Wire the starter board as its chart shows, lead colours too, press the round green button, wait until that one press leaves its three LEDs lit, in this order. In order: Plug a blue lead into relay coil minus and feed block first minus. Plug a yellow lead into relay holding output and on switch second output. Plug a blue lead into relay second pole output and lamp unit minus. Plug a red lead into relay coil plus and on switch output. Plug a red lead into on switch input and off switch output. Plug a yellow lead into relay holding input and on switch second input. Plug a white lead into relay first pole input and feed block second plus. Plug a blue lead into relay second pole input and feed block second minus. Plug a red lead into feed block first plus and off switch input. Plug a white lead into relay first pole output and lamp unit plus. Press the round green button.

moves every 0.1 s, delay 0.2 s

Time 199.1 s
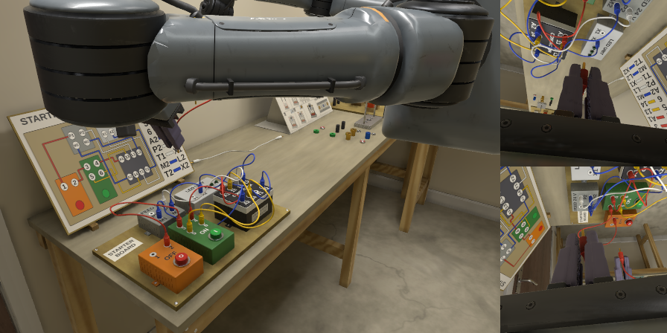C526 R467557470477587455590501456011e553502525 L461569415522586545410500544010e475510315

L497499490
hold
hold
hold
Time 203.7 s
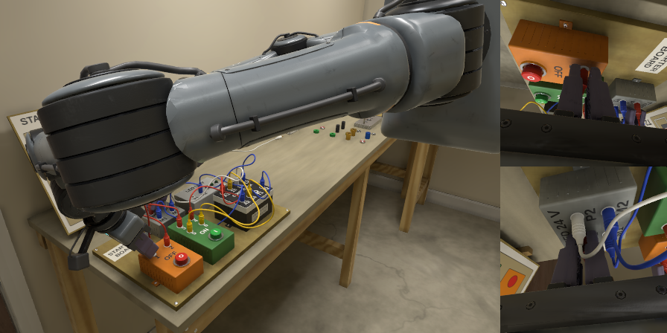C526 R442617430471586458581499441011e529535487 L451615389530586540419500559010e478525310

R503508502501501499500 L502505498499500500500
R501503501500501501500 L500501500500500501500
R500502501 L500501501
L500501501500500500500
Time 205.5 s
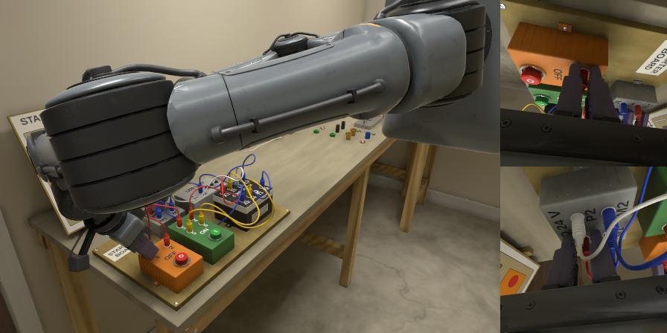C526 R442617430471586459580499441018e529534487 L451616389530586541419500559019e478525310

R501500501 L499498499
R502497503 L498495498
R504490506 L496488495
R506480509501498501505 L494480492
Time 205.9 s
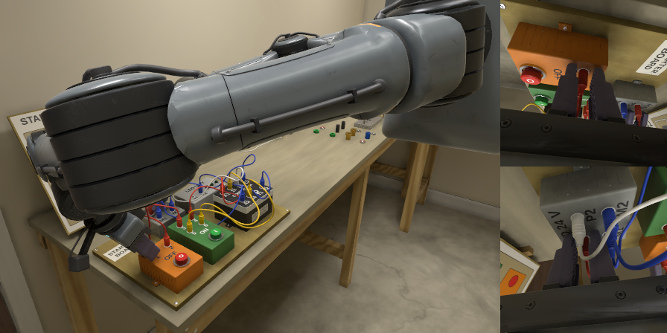C526 R443617431471586459580499441018e529534488 L451615389530586541419500559018e478524310

R507470513502495503500 L494469492
R507461516503489507500 L495459493
R508452519505482511500 L496450495
R508451522507476515500 L498444498500500500500
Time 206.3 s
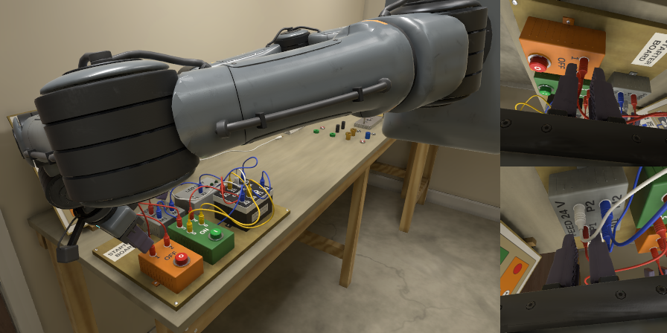C526 R445608434470586459582502443018e531530495 L449607386529586541419500559018e479521308

R510459529509472518500e519468534 L500442501e503474495
R513472537511470519500 L504447505500500500540e502470497
R516486546513469521500 L509459513500499499540e501473501
R519497552514468523500 L514475523500498499540e499483504
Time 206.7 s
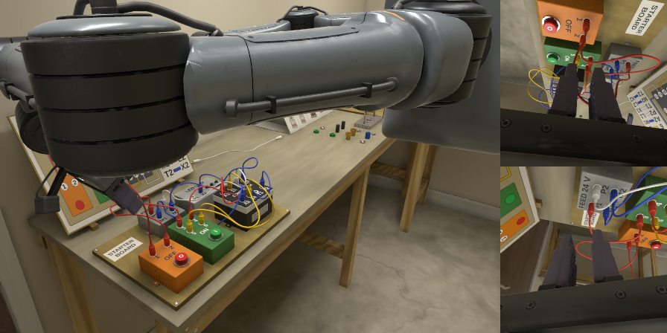C526 R449587447465583457594530482023e540514514 L448580385529587541419499559018e481509304

R521502555514467523500 L519489532500497500540
R520503555514467523500 L521497537500497500540
R518506554515468523500 L522499538500497500540
R518511552516468523500 L522500538500496500534
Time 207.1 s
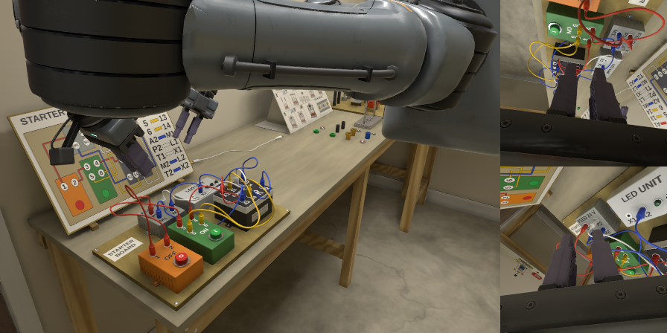C526 R458585470458579455573559535023e557510529 L455570396527587542417499555034e479504307

R517517550517469524500e529498517 L522500538500496499500
R516522548518470525500 L522500539501496499500
R516525546519470525500 L523500539500496500500
R515529542519470525500 L523500538500496500500
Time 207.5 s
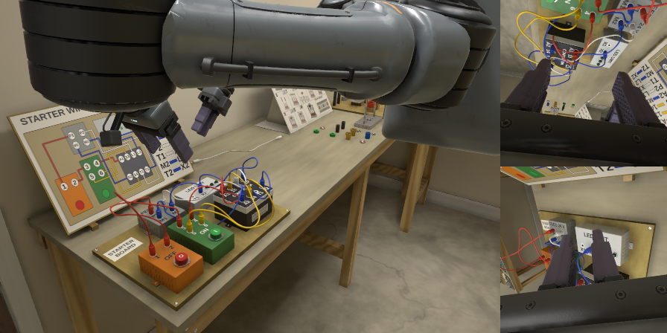C526 R465591493453574453524563574023e570510537 L465570413525587543414500551075e475505315

R513533537519471525500 L521500537500497500500
R510538530520473525500e508522502 L519500533500497500500
R507541523520475525500e503528500 L515500525
R506540516518478521500e500530498 L510500516501498500500
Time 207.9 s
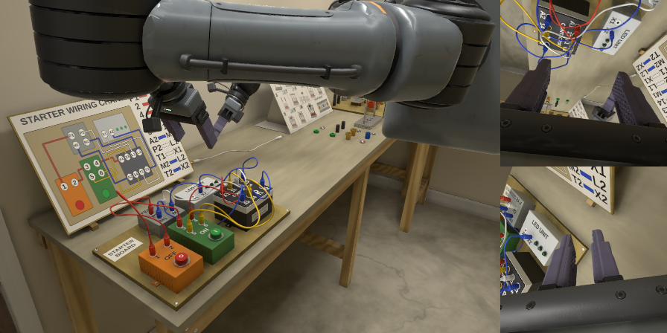C526 R472604511447569451466536587023e575517539 L475570430523587544411500546075e471506327

R503530510513484515500e496521496 L504499507
R501519505508490510500e498514497 L501500502500500500500
R500508502e500507499
Re501502500
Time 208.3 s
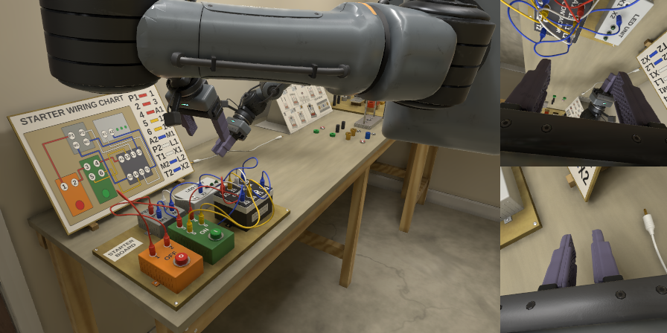C526 R474619517443565450438505578023e575525538 L478570436522586545410500544075e470506330

hold
hold
R500500500 B503500500
B513498500
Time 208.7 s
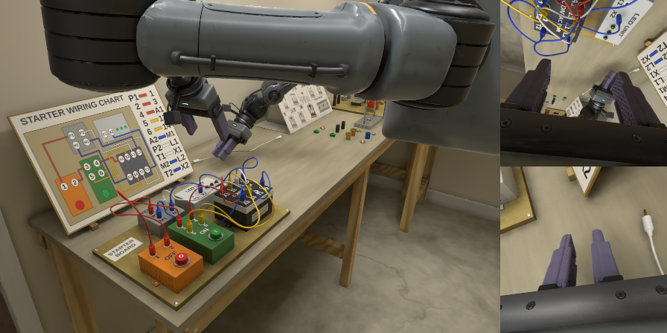C526 R474621517442564450435500576023e575527538 L478570436522587545410500544075e470506331

B528495500
B542493501
B548493501
B545494500
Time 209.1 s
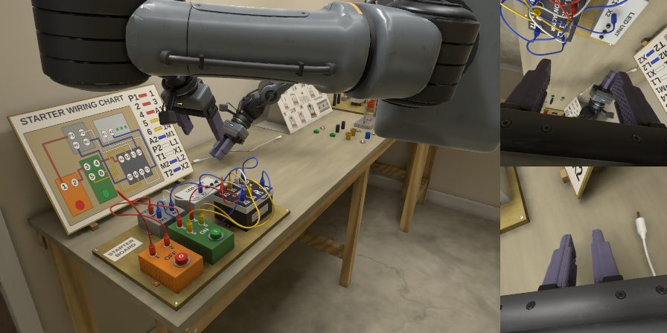C526 R467621522442564450435500576023e566527545 L472570441522587545410500544075e461506337

B534495500
B518497500
hold
R503502498
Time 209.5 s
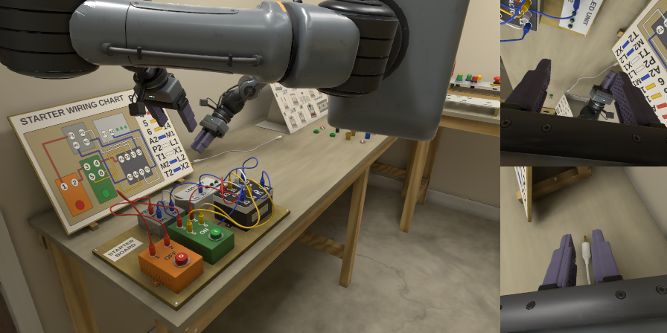C526 R451620533442564450435500576023e553527553 L456570451522587545410500544075e448506346

hold
hold
hold
hold
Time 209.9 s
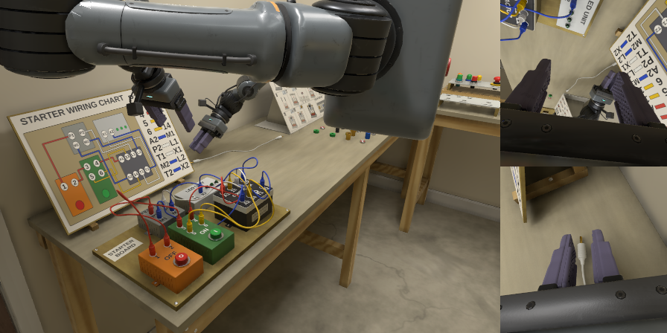C526 R452621532442564450435500576023e553527553 L457570451522587545410500544075e448506346

R500504498498501502500
R501507497496502505500
R503512495494503507500
R502513495493503509500
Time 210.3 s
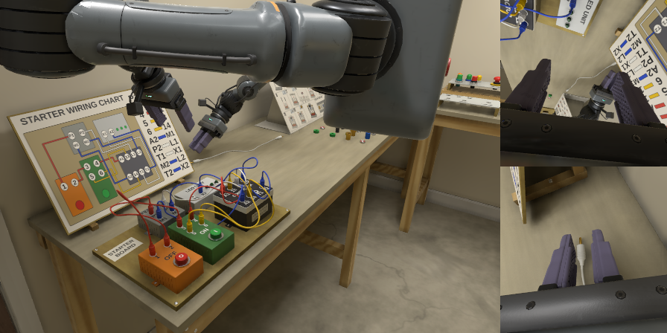C526 R452621532441563449435500576023e553528553 L457570451522587545410500544075e448506345

R502513496495503507500
R502512498497502504500
R500509500
R500506500
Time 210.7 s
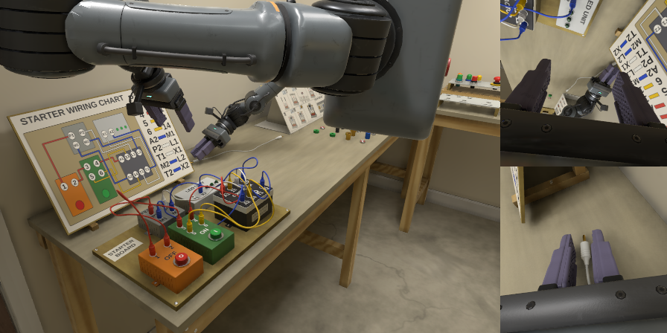C526 R453627530432551447439500579023e557539552 L457570451522587545410500544075e448506346

hold
R500501500
R500501500500500500478
hold
hold
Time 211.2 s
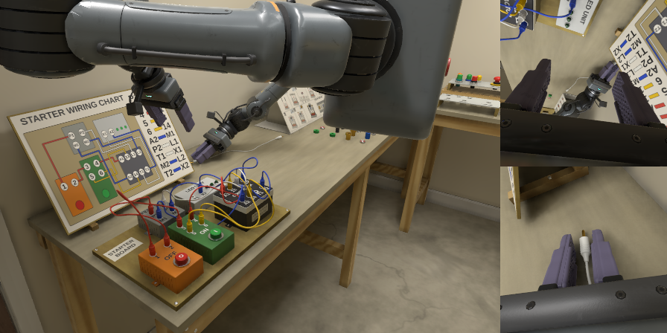C526 R453629530431550447439500579022e557540551 L457570451522587545410500544075e448506346

hold
hold
hold
hold
hold
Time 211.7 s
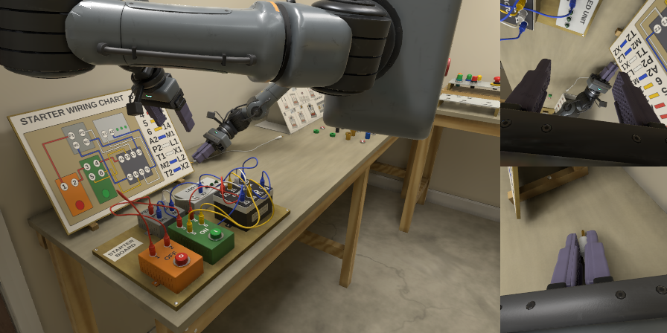C526 R453629530431550447439500579011e557540551 L457570451522587545410500544075e448506346

R500496499501500498500
R500488499502500497500
R499474497501500495500
R499464494498501492500
R497455488495502489500
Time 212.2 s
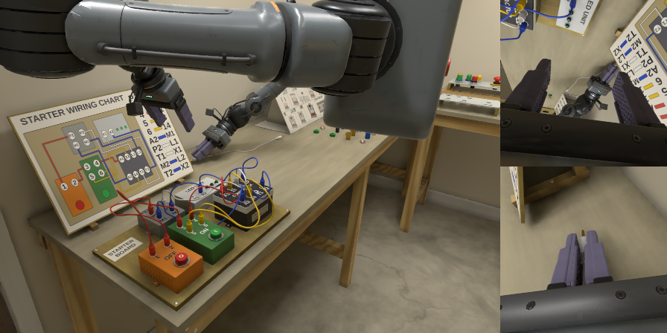C526 R453626529433553448439501579011e557537552 L457570451522587545410500544075e448506346

R496449482492503487500
R495447478490504485500
R495448476489505484500
R495447474489505483500e493470500
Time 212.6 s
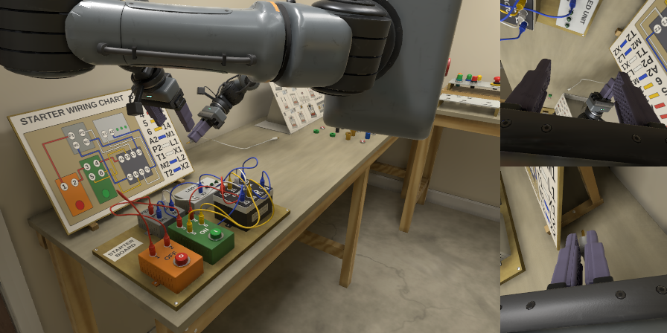C526 R452602522442560445445522581011e559520556 L457570451522587545410500544075e448506345

R495448474489505483500
R494447474489505483500
R495448475489505483500
R495448475490505483500 L499500504
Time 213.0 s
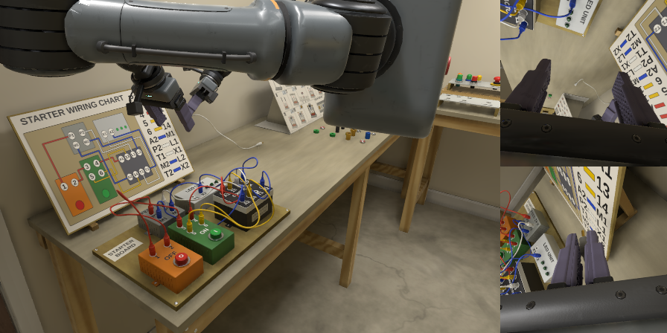C526 R449579511453564439461548579011e556509555 L457570451522587545410500544075e448506346

R495450476490505484500 L498501509
R496455480492504487500 L497502519
R497462486494503490500 L496503528
R498468491496502493500 L494503536
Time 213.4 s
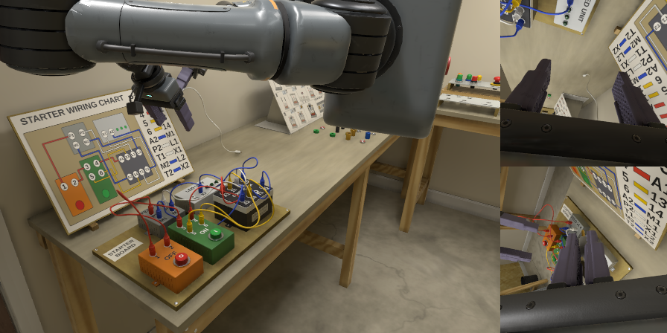C526 R448557500464564433481565573011e551501552 L456570455522587545410500544075e447506350

R499474495498501496500 L493504539
R499479498 L493505539
R499479499e501488497 L493507537
R500477500e503488498 L494511530
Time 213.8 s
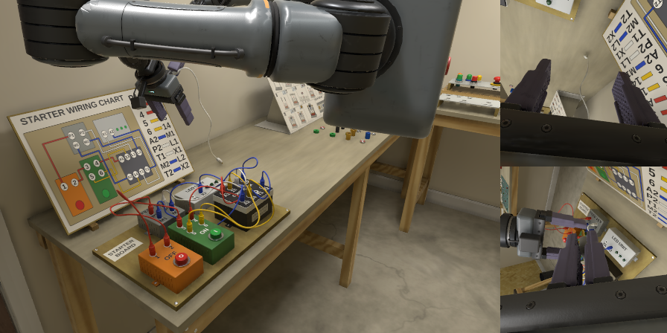C526 R447544498467564431487569571011e549496551 L453572472522587545410500544075e446507367

R500472500e502487497 L496516521
R500463500e502481495 L498521513
R500455500e501478493 L499524508
R500451500 L499524506
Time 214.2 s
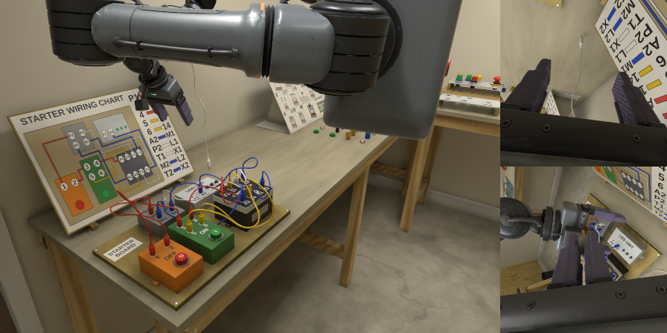C526 R447531498467564431487569571011e550489549 L451579482522587545410500544075e447510378

R500451499 L498522505
R500462500 L499516504
R500476500 L500510502
R500489500 L499505500
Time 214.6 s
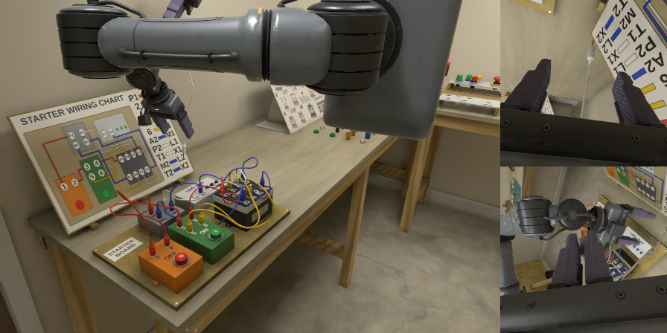C526 R447513498467564431487569571011e550481546 L450588484522587545410500544075e447514380

hold
L500500500
hold
R500500500500501500500
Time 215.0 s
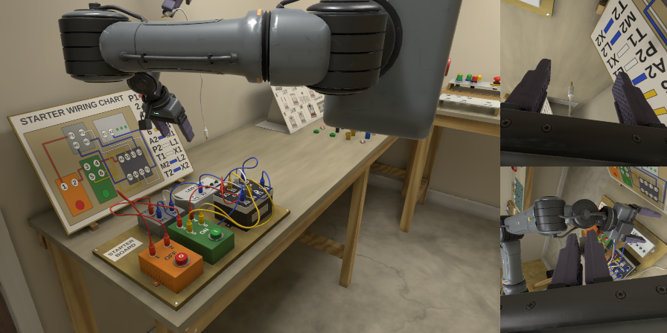C526 R447509498467564431487569571011e550478544 L450590485522587545410500544075e447516381

hold
hold
hold
hold
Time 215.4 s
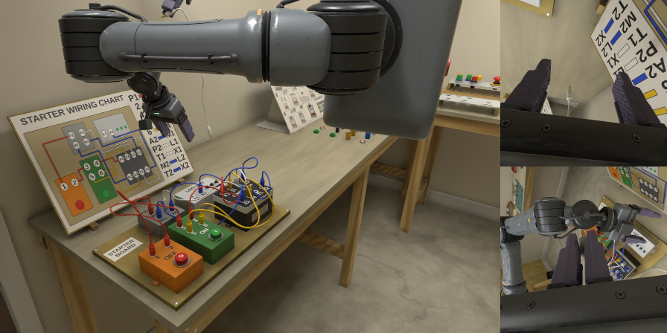C526 R447508498466564431487569571011e550478544 L450590485522587545410500544075e447516381

hold
hold
hold
hold
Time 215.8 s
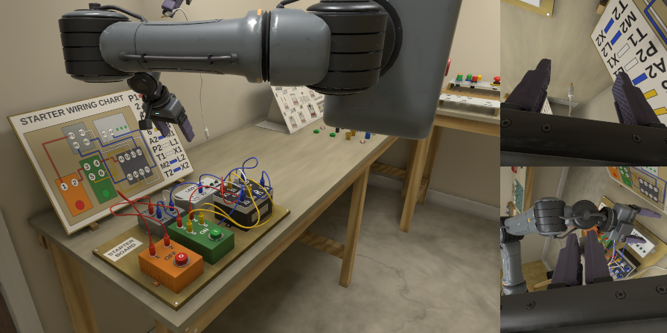C526 R447509498466564431487569571011e550478544 L450590485522587545410500544075e447516381

hold
hold
hold
hold
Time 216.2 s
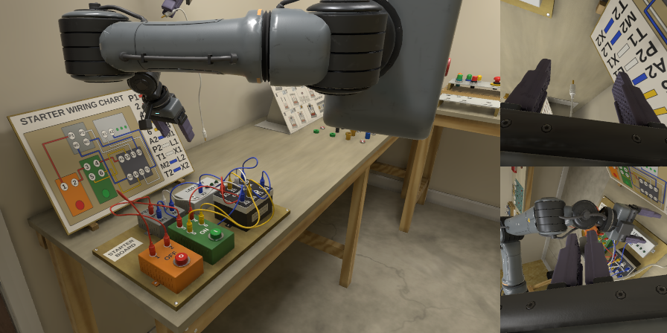C526 R447509498466564431487569571011e550478544 L450590485522587545410500544075e447516381

hold
hold
hold
hold
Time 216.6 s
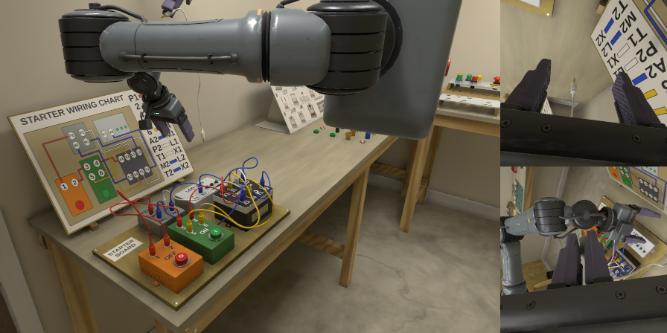C526 R447509498466564431487569571011e550478544 L450590485522587545410500544075e447516381

hold
hold
hold
hold
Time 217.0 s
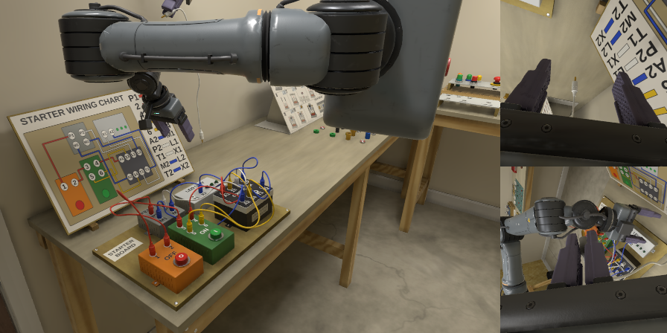C526 R447509498466564431487569571011e550478544 L450590485522587545410500544075e447516381

hold
hold
hold
hold
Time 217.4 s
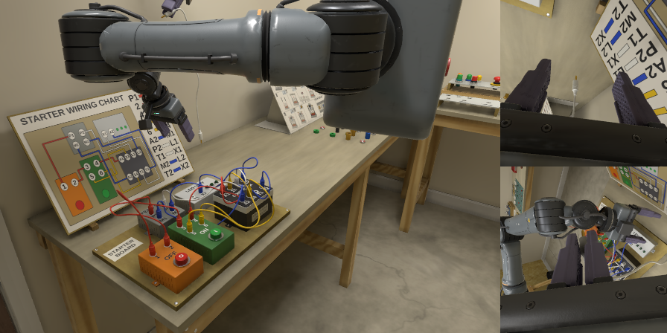C526 R447509498466564431487569571011e550478544 L450590485522587545410500544075e447516381

hold
hold
hold
hold
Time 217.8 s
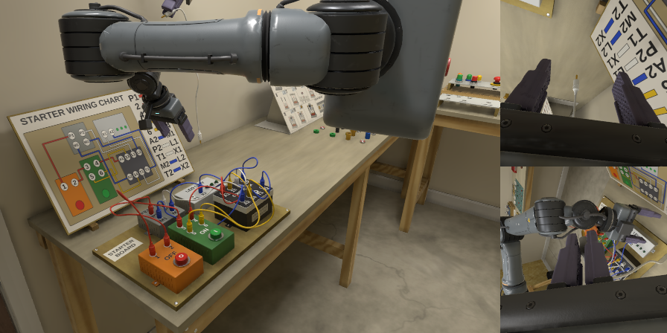C526 R447509498466564431487569571011e550478544 L450590485522587545410500544075e447516381

hold
hold
hold
hold
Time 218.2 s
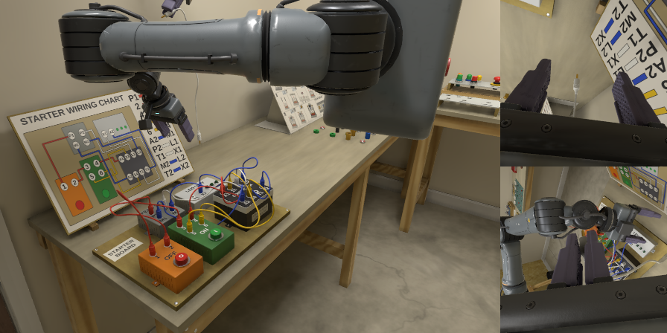C526 R447509498466564431487569571011e550478544 L450590485522587545410500544075e447516381

hold
hold
hold
hold
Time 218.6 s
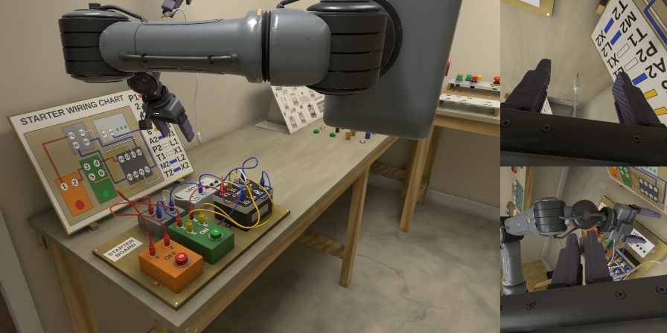C526 R447509498466564431487569571011e550478544 L450590485522587545410500544075e447516381

hold
L500501501500500500460
L503505506500500500460
L507510513500500499460e502503515
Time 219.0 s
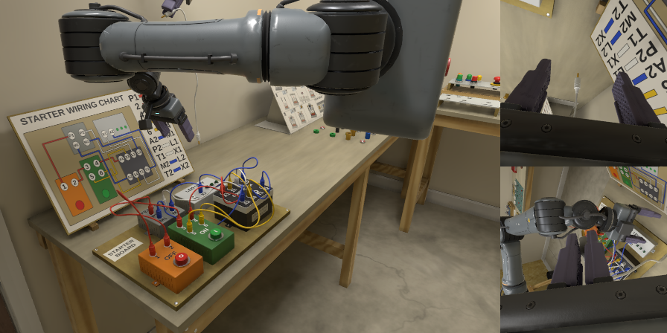C526 R447509498466564431487569571011e550478544 L450590485522587545410500544075e447516381

R500500500 L511517522500500498500e506507523
L513521528501500498466
L515516529
L513509526
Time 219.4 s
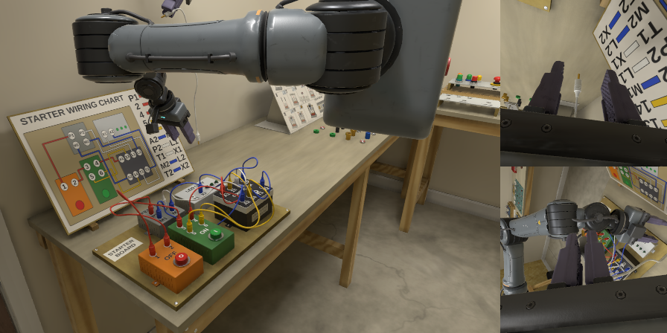C526 R447509498466564431487569571011e550478544 L455597494524586545410502544032e450520390

L510504521500500500500
L507501515
L504499509
L502499504500500500473
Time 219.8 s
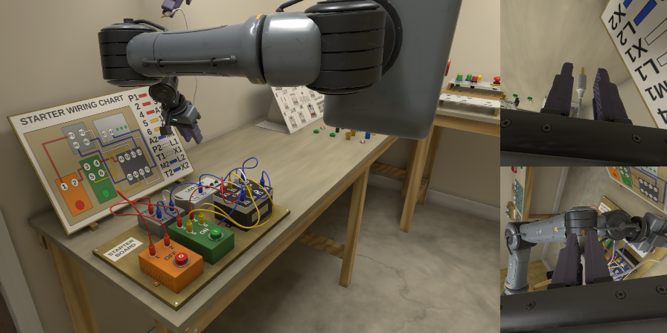C526 R447509498466564431487569571011e550478544 L459599503525586545410502544027e453522400

hold
hold
hold
hold
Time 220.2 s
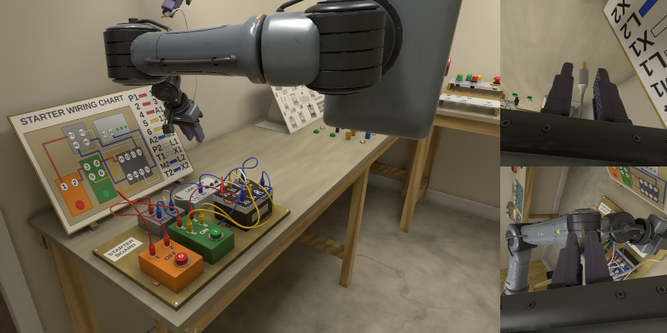C526 R447509498466564431487569571011e550478544 L460599504525586545410502544027e454522401

hold
hold
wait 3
R500505500499504495500 L500492498
R501512501498509490500 L499482495
